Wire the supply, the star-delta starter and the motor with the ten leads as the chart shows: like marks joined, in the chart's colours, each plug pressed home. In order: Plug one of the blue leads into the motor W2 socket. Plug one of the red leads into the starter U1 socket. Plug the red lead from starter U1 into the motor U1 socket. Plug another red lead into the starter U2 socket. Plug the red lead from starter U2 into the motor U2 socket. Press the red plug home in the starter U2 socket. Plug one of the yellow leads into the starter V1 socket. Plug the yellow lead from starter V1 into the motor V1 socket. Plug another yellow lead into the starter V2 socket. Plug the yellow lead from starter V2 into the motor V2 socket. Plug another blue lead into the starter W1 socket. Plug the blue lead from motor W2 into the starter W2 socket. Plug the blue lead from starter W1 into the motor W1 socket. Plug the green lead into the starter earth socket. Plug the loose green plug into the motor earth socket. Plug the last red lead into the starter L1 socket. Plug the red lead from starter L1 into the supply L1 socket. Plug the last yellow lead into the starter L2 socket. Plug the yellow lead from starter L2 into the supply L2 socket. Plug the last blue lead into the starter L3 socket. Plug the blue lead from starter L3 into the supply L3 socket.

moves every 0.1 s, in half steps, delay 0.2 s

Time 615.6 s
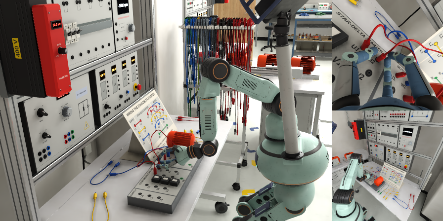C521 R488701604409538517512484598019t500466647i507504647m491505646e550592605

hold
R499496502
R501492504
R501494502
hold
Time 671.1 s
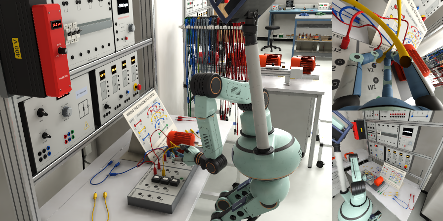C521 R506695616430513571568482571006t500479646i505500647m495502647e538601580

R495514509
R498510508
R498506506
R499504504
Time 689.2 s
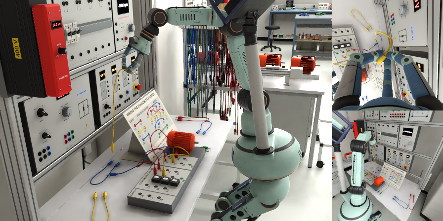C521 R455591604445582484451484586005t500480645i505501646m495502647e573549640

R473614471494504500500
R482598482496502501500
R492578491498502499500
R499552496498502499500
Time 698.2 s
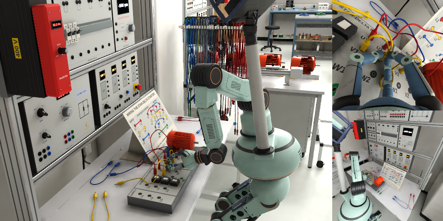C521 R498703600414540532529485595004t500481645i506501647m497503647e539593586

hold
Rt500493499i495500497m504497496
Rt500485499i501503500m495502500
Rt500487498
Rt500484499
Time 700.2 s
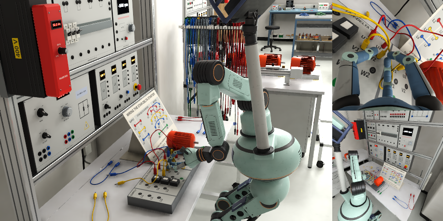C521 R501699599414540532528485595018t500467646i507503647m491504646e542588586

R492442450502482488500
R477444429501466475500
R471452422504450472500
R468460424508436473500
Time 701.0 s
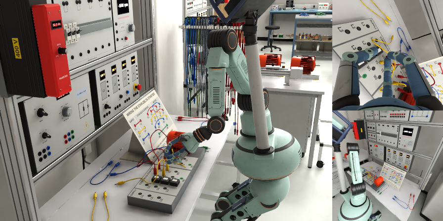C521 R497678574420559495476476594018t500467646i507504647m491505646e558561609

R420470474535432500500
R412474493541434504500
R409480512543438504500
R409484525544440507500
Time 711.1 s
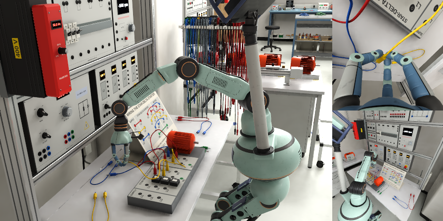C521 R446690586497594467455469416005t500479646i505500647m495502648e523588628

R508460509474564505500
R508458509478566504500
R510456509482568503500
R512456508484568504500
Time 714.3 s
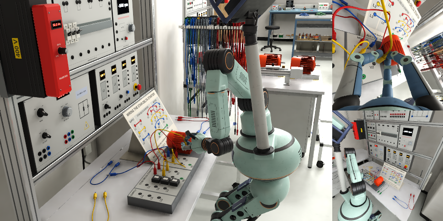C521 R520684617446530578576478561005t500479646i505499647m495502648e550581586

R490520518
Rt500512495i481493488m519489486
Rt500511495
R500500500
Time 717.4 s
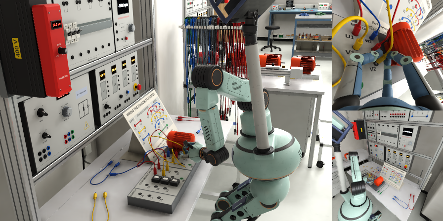C521 R518699625446531578576477561005t500479646i506500647m495502648e540594584

R499496504
R498498508
R498502506
R499504502
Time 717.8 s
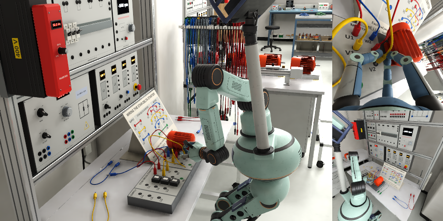C521 R518698626446531578576477561005t500479646i506500647m495502648e539593585

R500506500
R500506500
R500504500
Rt500514494i479491485m521488484
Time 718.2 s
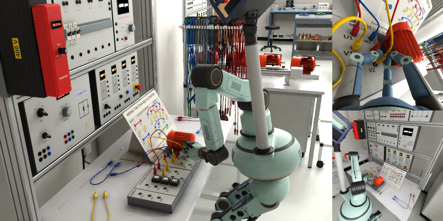C521 R518699626446531578576477561005t500479646i506500647m495502648e539594584

Rt500515493i477490483m523487482
Rt500517492i475489481m525486480
hold
R500500500
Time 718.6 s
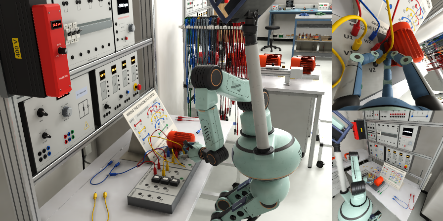C521 R518699626446531578576478561005t500479646i506500647m496502647e539594584

R500496500
R498496506
R497498512
hold
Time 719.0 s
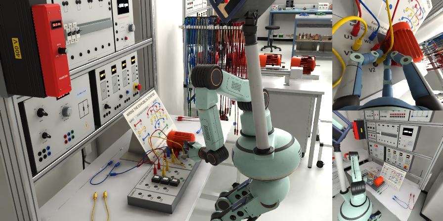C521 R518699626446531578576478561005t500479646i505499647m496502647e539594585

R499504504
R501506502
R501506502
hold
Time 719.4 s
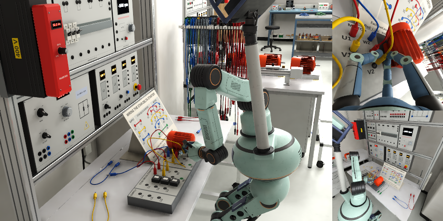C521 R517699627446531578576478561005t500479646i505500647m495502647e538594585

R500504500
hold
hold
R500500500
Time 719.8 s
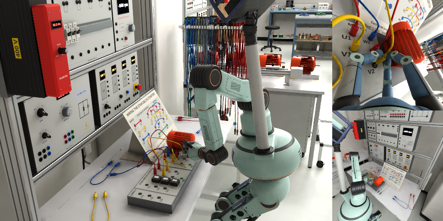C521 R517699627446531578576478561005t500479646i506500647m496502647e538594585

R500496500
R499496502
R497498503
R497502503
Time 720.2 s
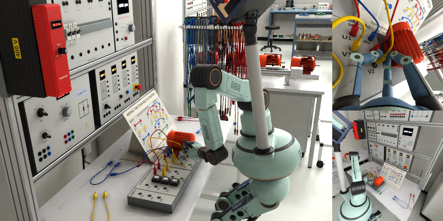C521 R517699627446531578576478561005t500479646i505499647m496502647e538594585

hold
R499506502
hold
R500504500
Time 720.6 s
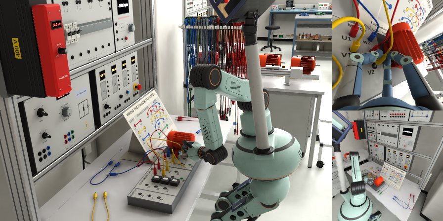C521 R517699628446531578576478561005t500479646i505500647m496502647e538594586

hold
hold
hold
R502502499
R506502495
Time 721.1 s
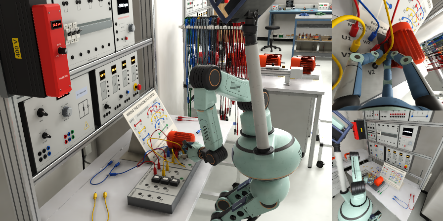C521 R517699628446531578576478561005t500480646i506500647m496502647e538595585

R506502493
R504502495
R504504495
R504506495
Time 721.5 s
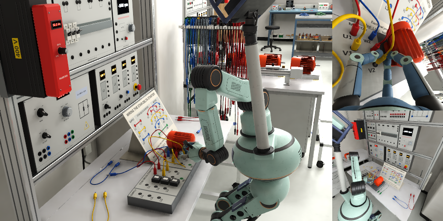C521 R518699627446531578576478561005t500480646i506499647m496502647e539594585

R504506495
R503504497
hold
R501504498
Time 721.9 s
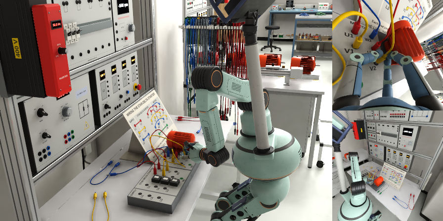C521 R518700626446531578576478561005t500479646i505499647m496502647e539595583

hold
hold
hold
hold
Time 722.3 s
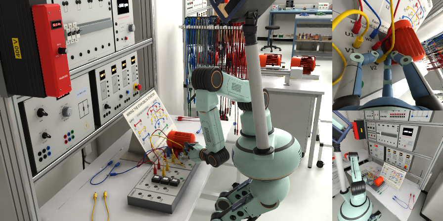C521 R519700625446531578576478561005t500480646i505499647m496502647e539596583

R502504501499500498500t500524487i467485471m533481469
R501506502495500496500t500528483i463483464m537479462
R499510502495500496500t500529483i463483463m537479461
R499512502495500496500t500528483
R500516500
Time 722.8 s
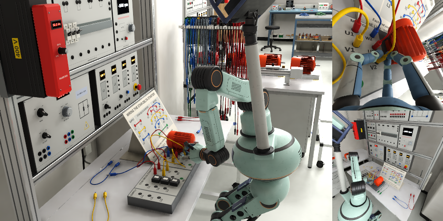C521 R519701626447533578576478561004t500481645i505499646m496502647e539595584

R500516500
R500512500
Ri463484464m530477466
Rt500524486m526477467
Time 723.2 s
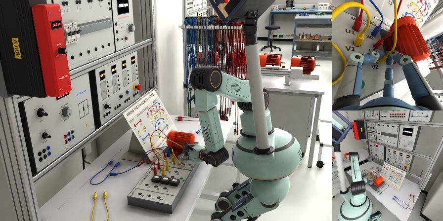C521 R518703626447535577576479562005t500482644i506496646m505504644e538596584

Rm522478470
hold
hold
R507512498
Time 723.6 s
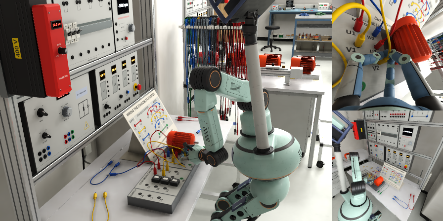C521 R518703626447535577576479562008t500485642i507492645m509504642e538596584

hold
hold
R506506500
R506500500
hold
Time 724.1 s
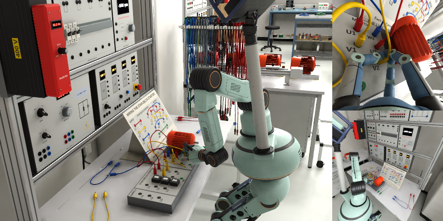C521 R518703626447535577576479562008t500485642i507492645m510505642e538596584

hold
Rt500506496i475498484m509485487
R507502498501500498500t500486499i500512502m486498504
Rt500488497
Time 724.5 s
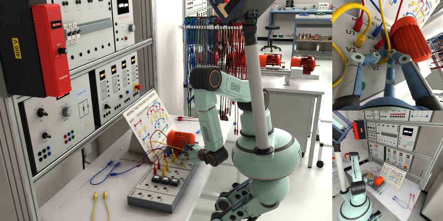C521 R518703626447535577576479562008t500484643i507492645m509505642e538595584

R505502497t500488497m485499504
Rt500490502i498507500m492499502
Rt500495504i499503499m491501501
Rt500499505i499501500m491501501
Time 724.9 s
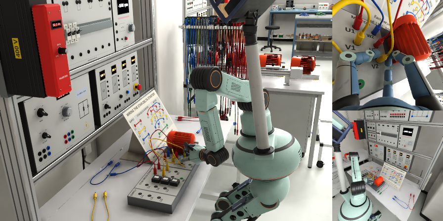C521 R519703626447536577575478562015t500470640i507503647m493504647e539595584

Rt500501503m497500500
Rt500500502m502500500
hold
Rt500499501
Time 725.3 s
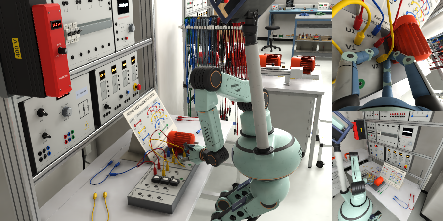C521 R519703626447536577575478562019t500468645i507504647m488505647e538595584

Rt500499501m502500500
hold
R504494495
R512486489
R516474482
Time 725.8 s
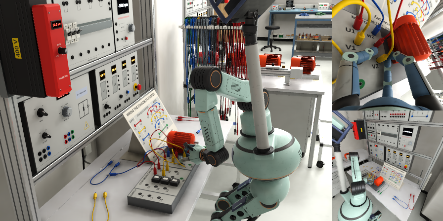C521 R519703626447536577575478562019t500467647i507504647m491505647e538595584

R518460476
R512448481498500499500
R503444490494502500500
R479430515475514507500
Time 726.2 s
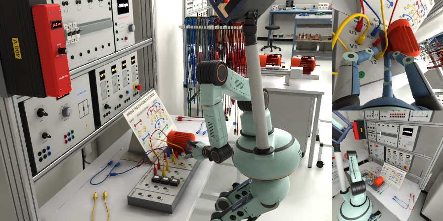C521 R522696621447536577575478562018t500467647i507504647m491505647e544589583

R453416540454526515500
R439414559445530523500
R432418567445528530500
R430422567453524532500
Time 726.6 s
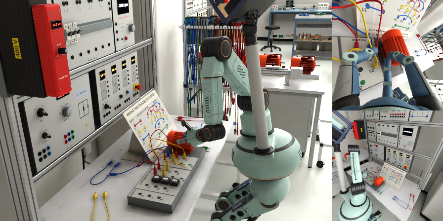C521 R514678628454554571585504552018t500467647i507504647m491505647e553563611

R429424569461518534500
R429426569466512536500
R429426569470508537500
R429426569476502539500t500499500
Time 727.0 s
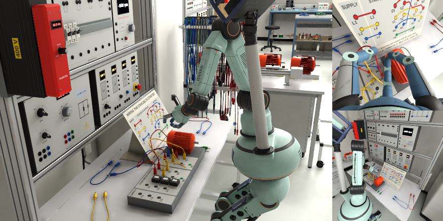C521 R500664641451564560587535534018t500467647i507504647m491505647e565552631

R431428569483498537500
R433430572488496534500
R433434576490496533500
R455458587496496522500
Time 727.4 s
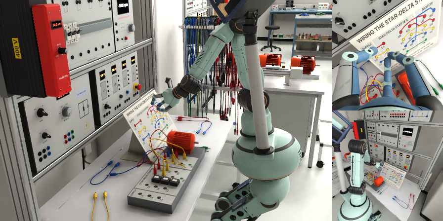C521 R484647656435558549574562524019t500466647i507504647m491505647e579547643

R480488603497498510500
R515524603497498497500
R545556588494498486500
R561572577492502479500
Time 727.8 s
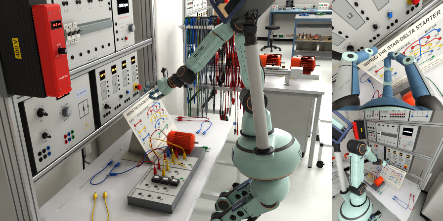C521 R477642679428553545566571522019t500466647i507504647m491505647e583546645

R566576572488504476500
R567576570485506473500
R567576570484510470500
R566576572481514471500
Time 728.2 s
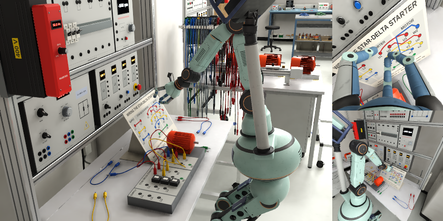C521 R490656693437566541577562516019t500466647i507504647m491505647e581547646

R566576572481516473500
R570576567479518473500
R573574562476518474500
R581574558476518476500
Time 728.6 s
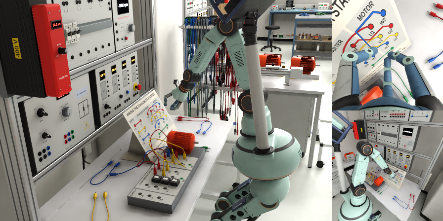C521 R504672708457583536589546500019t500466647i507504647m491505647e573550653

R586572548475516478500
R591570538473514477500
R594566528471514477500
R594564522471512477500
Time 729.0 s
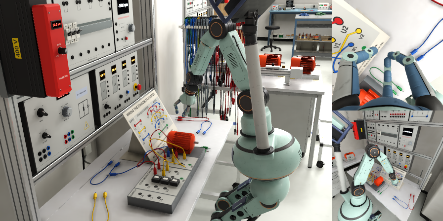C521 R524690720479596520595525480019t500466647i507504647m491505647e565557669

R592566519472510475500
R569558514479504479500
R539544508489502486500
R516526501496500493500
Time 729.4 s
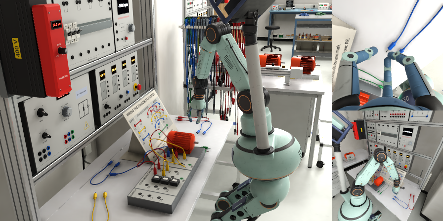C521 R542703723495600503595505471019t500466647i507504647m491505647e563563680

R504510499
hold
hold
R505522510500502500500
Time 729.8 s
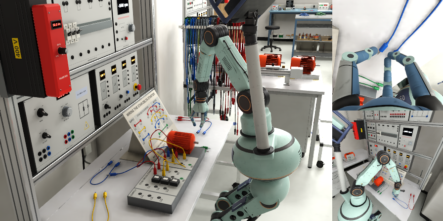C521 R546707724500600500596500471019t500466647i507504647m491505647e561568686

R509542517500504500500
R507546512
R501538502
R500528500
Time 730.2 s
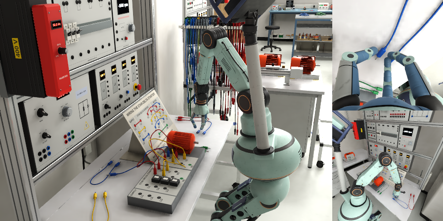C521 R547713726500600499595500469019t500466647i507504647m491505647e560571690

R500520500
R500512500
Ri501500500
Rt500501500i502501501m499502501
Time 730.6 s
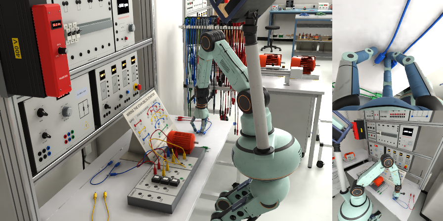C521 R547718726500600500595500469018t500466647i506504646m492504646e558576694

Rt500502500i503501501
Rt500505500i497498500m504498500
hold
R500510500t500505500
Rt500505500m504498500
R498512499t500505500
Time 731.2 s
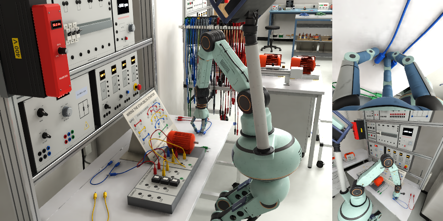C521 R547718726500600500595500469014t500470647i506503647m493503647e558576694

Rt500505500
Rt500505500
R498510501t500503499i495499498m504499498
R498506501t500506497i490496494m509496494
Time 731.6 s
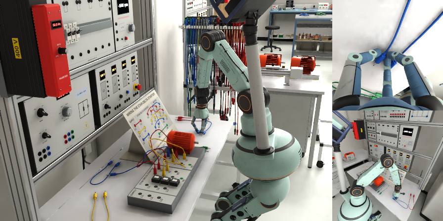C521 R547718726500600500595500469009t500475647i506502647m494503647e558575694

R498502501t500510496i485493491m514492491
R498498501t500509496i485493491m515492491
R500490500t500509496m515492491
R500482500t500509496
